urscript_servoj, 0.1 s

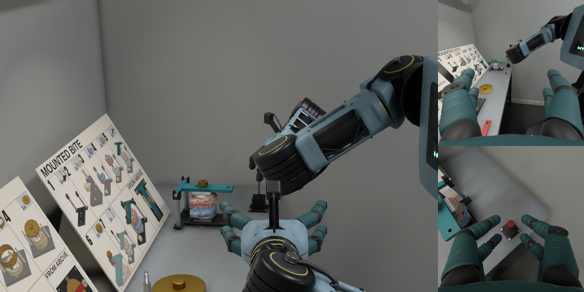R joints 63 -2 104 126 -22 -75 26, 212 -650 114, 27 -61 -74, -92 -40 0, 32, tips 18 -24 131, 19 24 131, -19 24 131, -19 -24 131. L joints 38 23 -22 86 -60 92 -156, 450 42 298, -34 -94 -7, -94 34 0, 112, tips 19 66 131, 19 -66 131, -19 -66 131, -19 66 131. Torso joints 749. Base. Camera 754 843 679, -26 -92 -30, -96 28 -3
servoj([1.0967, -0.0317, 1.8134, 2.2055, -0.3891, -1.3025, 0.4564]) # right
rq_move(182) # right
set_thumb([0.018, -0.024, 0.131]) # right
set_index([0.019, 0.024, 0.131]) # right
set_middle([-0.019, 0.024, 0.131]) # right
set_ring([-0.019, -0.024, 0.131]) # right
servoj([0.6638, 0.3986, -0.3790, 1.5047, -1.0391, 1.5988, -2.7197]) # left
rq_move(0) # left
set_thumb([0.019, 0.066, 0.131]) # left
set_index([0.019, -0.066, 0.131]) # left
set_middle([-0.019, -0.066, 0.131]) # left
set_ring([-0.019, 0.066, 0.131]) # left
set_torso([0.749])
set_base([0.000, 0.000, 0.0000])

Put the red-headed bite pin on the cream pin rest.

servoj([1.0914, -0.0313, 1.8233, 2.1958, -0.3799, -1.2943, 0.4564]) # right
rq_move(188) # right
set_thumb([0.018, -0.022, 0.131]) # right
set_index([0.019, 0.022, 0.131]) # right
set_middle([-0.019, 0.022, 0.131]) # right
set_ring([-0.019, -0.022, 0.131]) # right
servoj([0.6633, 0.3989, -0.3788, 1.5059, -1.0390, 1.5984, -2.7193]) # left
set_base([0.000, 0.000, -0.0001])
